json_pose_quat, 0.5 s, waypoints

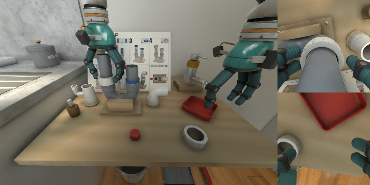R 422 -230 99, 0 0 -100, 26 -97 0, 77, tips 0 -48 145, 12 47 147, -12 47 146. L 515 115 132, -2 1 -100, 23 97 1, 62, tips 0 41 145, 12 -39 146, -12 -39 146. Base. Head 1 31. Camera 198 1 256, 86 1 -51, 1 -100 0
{"right": {"position": [0.422, -0.230, 0.099], "rotation": [0.001, -0.991, -0.132, -0.002], "gripper": 0.077, "thumb": [0.000, -0.048, 0.145], "index": [0.012, 0.047, 0.147], "middle": [-0.012, 0.047, 0.146]}, "left": {"position": [0.515, 0.115, 0.132], "rotation": [0.009, -0.118, -0.993, -0.005], "gripper": 0.062, "thumb": [0.000, 0.041, 0.145], "index": [0.012, -0.039, 0.146], "middle": [-0.012, -0.039, 0.146]}, "base": [0.000, 0.000, 0.000], "head": [0.009, 0.535]}

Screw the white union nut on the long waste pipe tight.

{"right": {"position": [0.422, -0.229, 0.099], "gripper": 0.078, "index": [0.012, 0.047, 0.146]}, "left": {"rotation": [0.009, -0.119, -0.993, -0.004], "gripper": 0.037, "thumb": [0.000, 0.027, 0.144], "index": [0.012, -0.029, 0.146], "middle": [-0.012, -0.029, 0.146]}, "head": [0.008, 0.535]}
